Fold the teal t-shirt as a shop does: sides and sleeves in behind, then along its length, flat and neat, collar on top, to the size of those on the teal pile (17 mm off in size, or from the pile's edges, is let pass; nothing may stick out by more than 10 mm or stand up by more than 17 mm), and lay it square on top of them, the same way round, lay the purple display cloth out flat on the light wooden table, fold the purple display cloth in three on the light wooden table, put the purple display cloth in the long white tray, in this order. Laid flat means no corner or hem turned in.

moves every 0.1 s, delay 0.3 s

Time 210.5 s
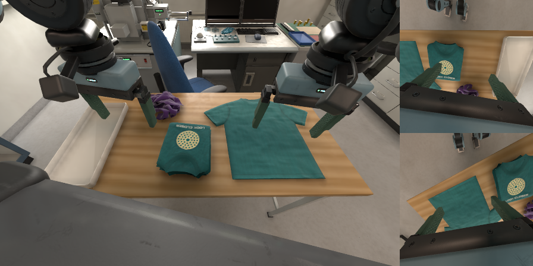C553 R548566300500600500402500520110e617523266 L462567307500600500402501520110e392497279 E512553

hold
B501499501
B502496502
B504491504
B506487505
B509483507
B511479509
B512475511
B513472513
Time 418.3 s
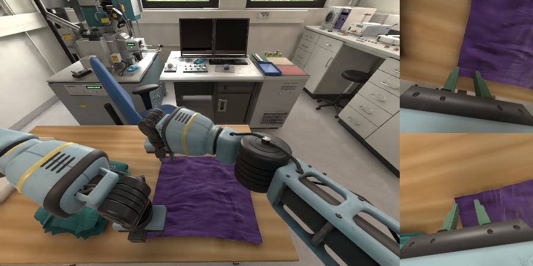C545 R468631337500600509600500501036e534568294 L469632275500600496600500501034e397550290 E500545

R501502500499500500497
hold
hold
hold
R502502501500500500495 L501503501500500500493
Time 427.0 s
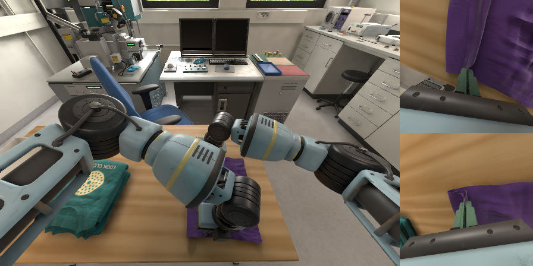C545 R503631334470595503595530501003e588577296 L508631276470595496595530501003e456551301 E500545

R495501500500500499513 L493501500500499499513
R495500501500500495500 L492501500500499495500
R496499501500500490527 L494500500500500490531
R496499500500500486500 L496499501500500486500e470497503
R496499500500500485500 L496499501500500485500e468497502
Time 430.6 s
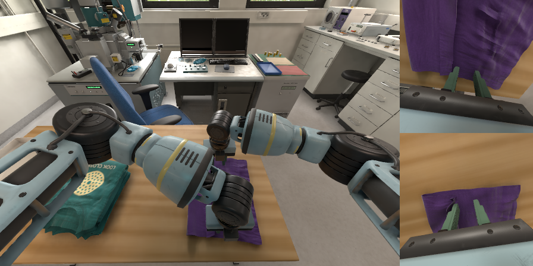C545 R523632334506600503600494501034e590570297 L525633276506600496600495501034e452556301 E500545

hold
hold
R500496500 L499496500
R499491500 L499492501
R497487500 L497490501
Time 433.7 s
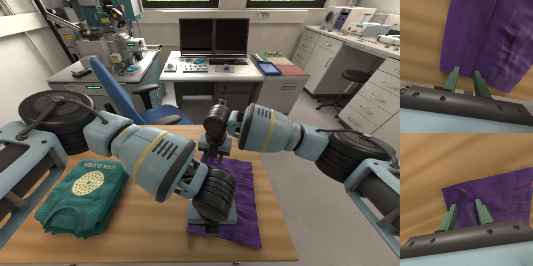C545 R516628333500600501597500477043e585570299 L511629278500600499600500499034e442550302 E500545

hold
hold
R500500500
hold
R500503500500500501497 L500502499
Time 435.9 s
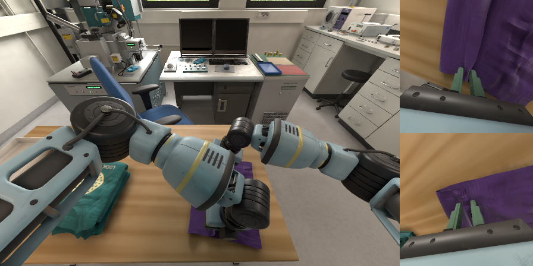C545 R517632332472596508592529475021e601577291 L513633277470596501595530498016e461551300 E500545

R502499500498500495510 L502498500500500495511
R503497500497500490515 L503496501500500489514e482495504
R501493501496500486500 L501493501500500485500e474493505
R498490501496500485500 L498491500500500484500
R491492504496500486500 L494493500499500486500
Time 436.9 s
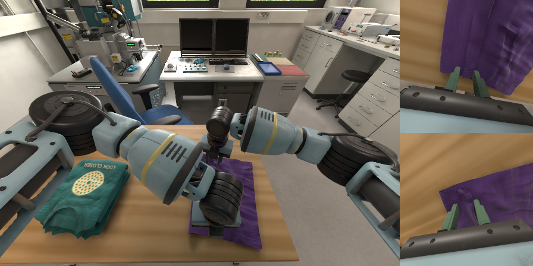C545 R514628334499600500596501474036e584570299 L511629278499600500600501499030e442550302 E500545

R499505501501500501500 L500504501500500501500
R498510501501500502500 L499508503500500503500
R499512501501500503500e503504498 L500510504500500504500
R500510502501500503500 L500509503500500503500
R500506502 L500506502
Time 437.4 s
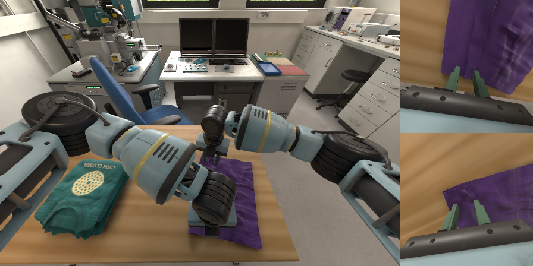C545 R514629334499600501596501473036e584572298 L511630278499600500600501498030e443551302 E500545

R499503500500500501500
R499500500
hold
hold
hold
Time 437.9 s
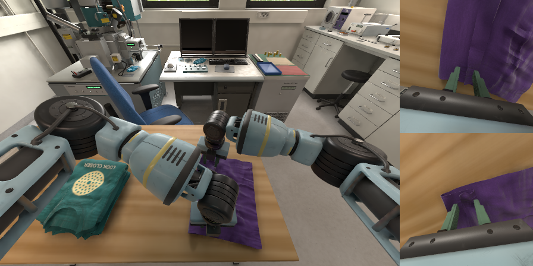C545 R513633334495600501596505473036e585573298 L511634279495600500600505498030e444552302 E500545

R500501500 L500501500
R500503500 L500503500
hold
L500502500500500501500
hold
hold
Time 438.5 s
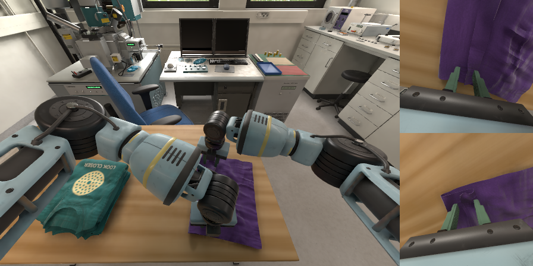C545 R513633335495600502596505473036e584573298 L511634279496600500600504498030e444552302 E500545

R501501500500500501493 L501501500500500502494
R502501499500500501490 L502501500500500504490
R503501499 L503501500500500504500
R503501499500500500493 L503501500500500503487
R503501499500500501500 L503502500
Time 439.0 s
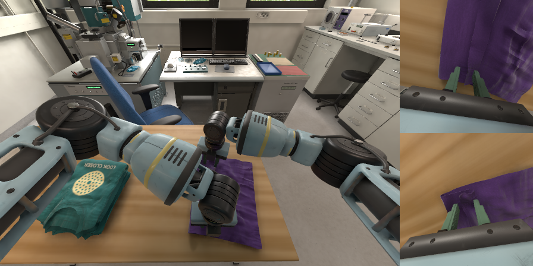C545 R514633335495600502596505473026e585573298 L511634279493600500600507498030e447552302 E500545

R503501499500500501497 L502502500500500500489
R503501499 L501502500
R503501500500500500496 L501502500500500499496
R503501500 L502502500500500498500
R502501499500500499497 L502502500500500497497
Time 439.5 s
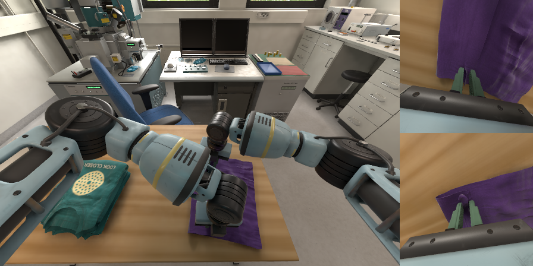C545 R515633334494600502596507473015e587573297 L512634279490600500600510499013e449552302 E500545

R502501499499500498500 L502502500500501496500
R502501500499500498500 L501501500500500496506
L501501500500500497500
R501501500
hold
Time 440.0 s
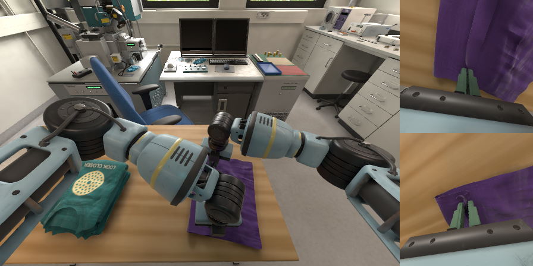C545 R516633334495600501596505473011e587573297 L513634279495600500600505498003e446553302 E500545

hold
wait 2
R501500500500500498494 L501501500500500500495
R502500499499500498495 L502501500500500499500
R502500499499500499495
R501500500500500499500
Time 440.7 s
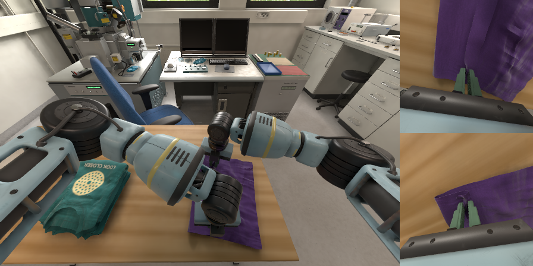C545 R517633334496600501596504473011e587573297 L514634279497600500600503498007e446553302 E500545

hold
hold
hold
hold
hold
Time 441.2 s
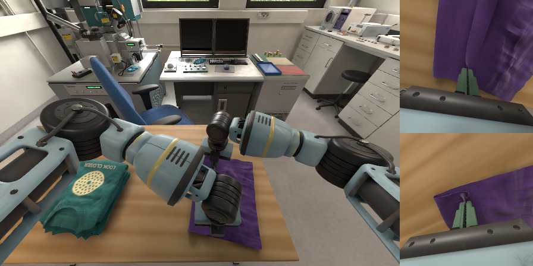C545 R517633333498600501596502473003e587573297 L514634279498600500600502498002e446553302 E500545

Le499506500
Le494518499
Le491529498
Le491533496
Le492534494
Le493533493
R500501500500500501500 Le495531492
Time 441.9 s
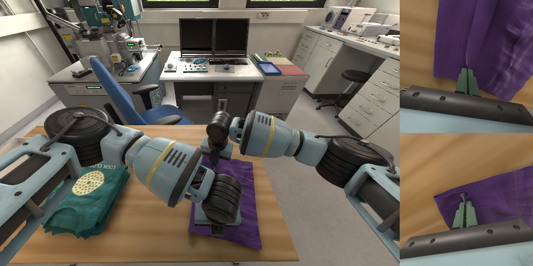C545 R517633333498600501596502473003e587573297 L514634279498600500600502498002e443563301 E500545

R501497500501500503500 L500498500500500503500
R502493500502500506500 L501494500500500507500
R504491499503500509500 L503491500500500510500
R506491498503500512500 L505490499500500512500
R508494498504500514500 L507493499501500515500
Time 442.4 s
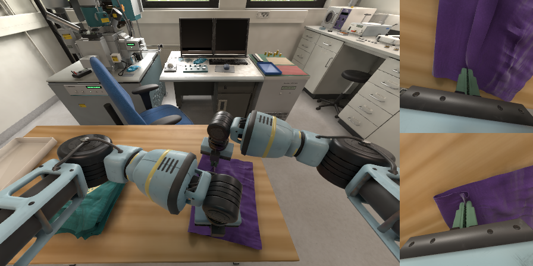C545 R517632333495600502596505473003e590573297 L514633279495600500600505498002e443573299 E500545

R510497497504500515500 L509496500501500516500e540483497
R510500497504500516500 L509500500500500516500e540484495
R510503497504500515500 L508502500500500516500e537492492
R508505497504500513500 L506505499500500514500e534497490
R506503499504500511500 L505504500501500511500e525501490
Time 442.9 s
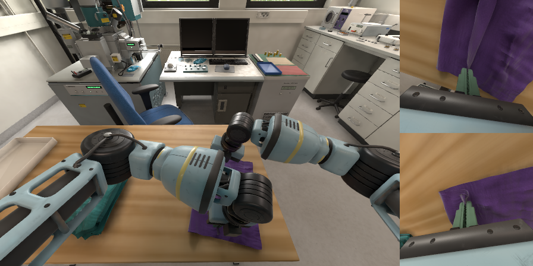C545 R521629332472596508592529474003e606576289 L518630279470595501595530498002e462566298 E500545

R503503499502500507500 L503502500501500506500e514504494
R501502499
L499500500500500500500
hold
L500501500
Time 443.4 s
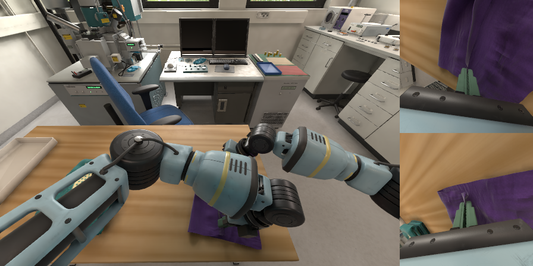C545 R524630331454588513585548476003e614580281 L520631279452588501588548499002e472567294 E500545

hold
hold
hold
L502501500500500496510
L504501500500500491524
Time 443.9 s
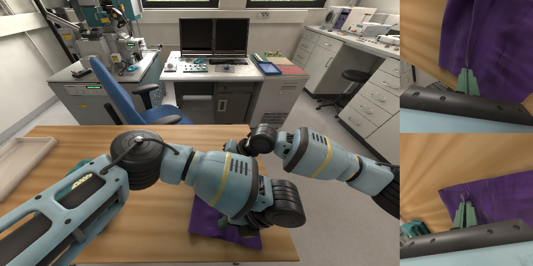C545 R524630331454588513585548476003e614580281 L520631279452588501588548499002e472567294 E500545

L507502500500497487500
L509504500500494485516
L510504501500493484500
L511504502501493484500
L510502502501492484500
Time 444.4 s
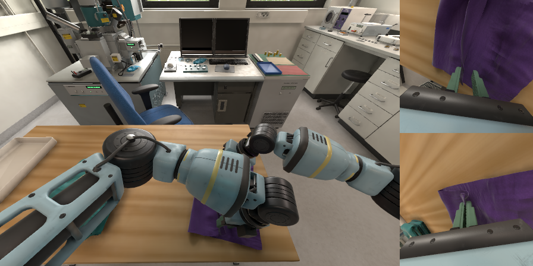C545 R524630331454588513585548476003e615580281 L523632279468595500595532502035e466568296 E500545

L509501503501491484500
L506500505502491485500
L504499508503490487500
L502499513502489490500
L500499518502490493500
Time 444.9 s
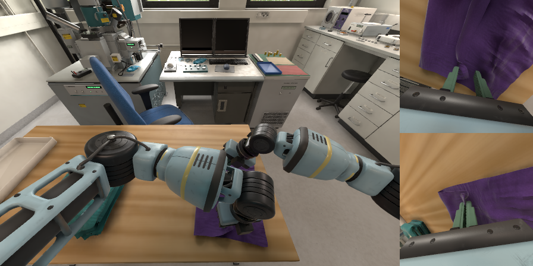C545 R524630331454588513585548476003e615580281 L528633280497600499598503518036e454571298 E500545

L499499521501492497500
L499500522500495499500
L500500521
L501500519
L500500512
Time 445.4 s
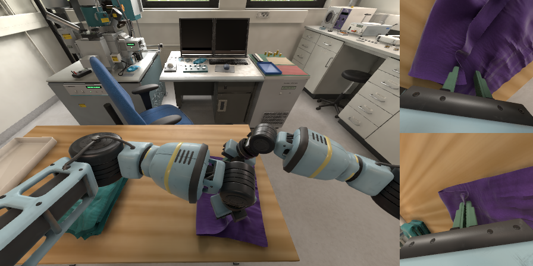C545 R524630331454588513585548476003e615580281 L528632290508600502594492533036e447572299 E500545

L500500504
hold
L500500500
hold
L500500494500501500500e501497500
L499500487500503500500e501497500
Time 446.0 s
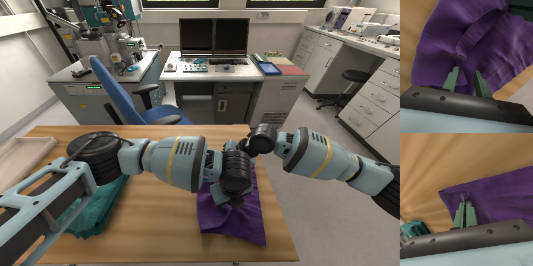C545 R524630331454588513585548476003e614580281 L528632295508600503594492533036e447572299 E500545

L499500481500506500500
R500501500 L498501479500509500500
L498500478500512500500
L497500479500513500500
L497500481500513500500
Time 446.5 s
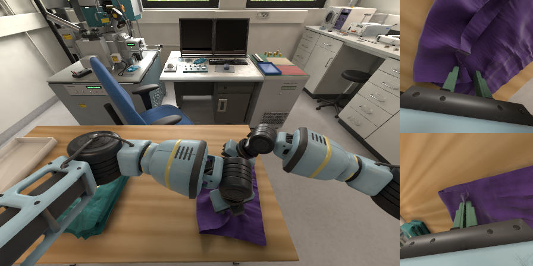C545 R524631331454588513585548476003e614580282 L528633288508600502596492525036e447572299 E500545

L496500483500511500500
L496500488500509500500
L496500493500506500500
L498500497500503500500
hold
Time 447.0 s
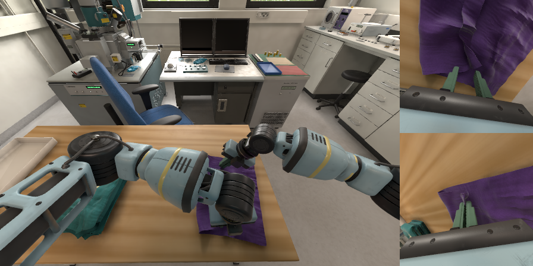C545 R524631331454588513585548476003e614580282 L526633279508600501600492504036e447572299 E500545

hold
R498499500499500496509 L500496500
R496499501498500491521 L501492500
R494498502497500488500 L502489501500500501500
R495499502495500486515 L503489503
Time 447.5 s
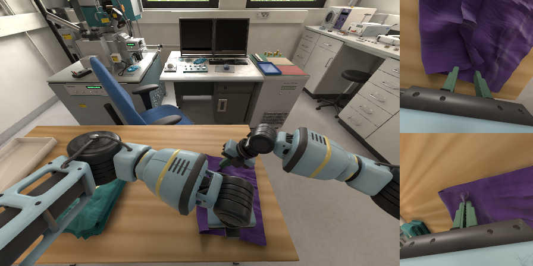C545 R524631331456589512586546476003e613580282 L525632278508600500600492501036e446572299 E500545

R496498502495500484500 L505490506500500502500
R497498502495500483500 L507492509500500503500
R498497501496500484500e473485518 L509495511499500503500
R500495501496500486500 L510497512500500503500
R500493502497500488500 L509499511500500503500
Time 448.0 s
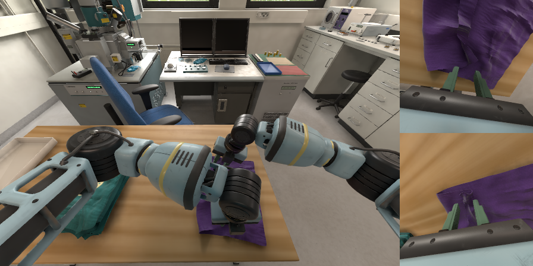C545 R522630332481598505595520474032e600575292 L527627280505600500600495501036e450568299 E500545

R499493502497500491503 L508500511500500503500
R499496501
L502501502
hold
R500500500500500500503
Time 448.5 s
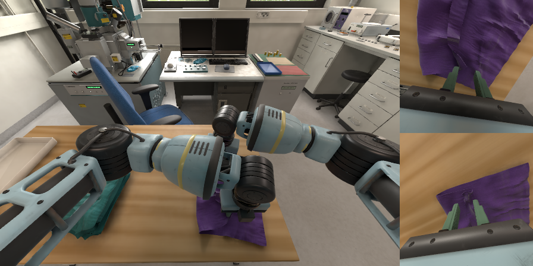C545 R521627333500600500596500473032e590569297 L532626286500600500600500501036e455566299 E500545

R500500500500500500503
hold
hold
R499500500 L499500501500494500500
R498501500500499501500 L498501502500487500500
R497502499501498501500 L498501503500484500500
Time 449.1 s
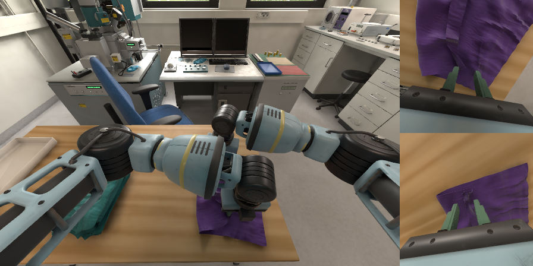C545 R521627333500600500596500473035e590569297 L532626286500600500600500501036e455567299 E500545

R498502499501498501500 L499501503500484500500
R498502499500498501500 L499501503500484500500e499499500
R497502499500498502497 L498501503500484500500
R497502499500498502500 L498500503500484500500
R498502499 L498501503500484500500
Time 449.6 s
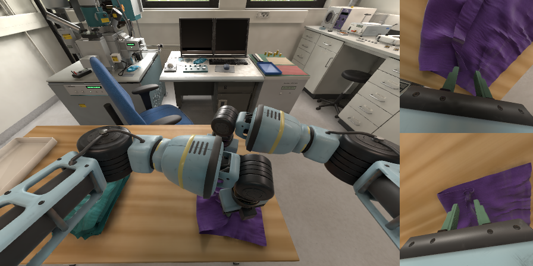C545 R521627333499600501597502476035e591570297 L531627287500600500597500525036e454568299 E500545

R498501499501499501500 L498501503500484500500
R498502499501499501500 L498502503500485500500
R499506500500499501500 L499507502500490500500
R499510500 L500512500
R500511500 L500513500502500498500
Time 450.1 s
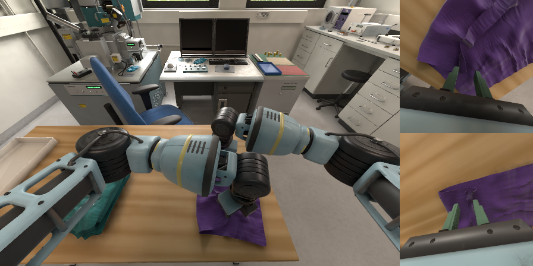C545 R519628332496600501598504479032e591571297 L530627288500600500585500553036e453569299 E500545

R500509500 L500509500504501496500
R500505500 L500505500
hold
hold
hold
